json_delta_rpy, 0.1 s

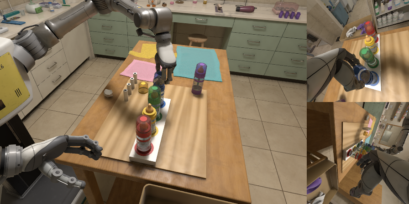R 624 -160 1054, 90 11 -42, -20 97 -16, 78, tips 11 4 134, 24 98 135, 6 98 135, -12 99 132. L 669 319 1056, -14 15 -98, -67 72 21, 46, tips 13 -18 134, 27 -80 136, 7 -80 135, -12 -47 60. Base. Camera 858 -357 1499, -24 73 -64, 94 33 2

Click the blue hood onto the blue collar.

{"right": {"grip": 0.75}, "left": {"position": {"x": 1.0, "y": -1.0, "z": 0.0}, "grip": 0.29, "thumb": {"thumb_x": -0.2, "thumb_y": 0.0, "thumb_z": -1.1}}}
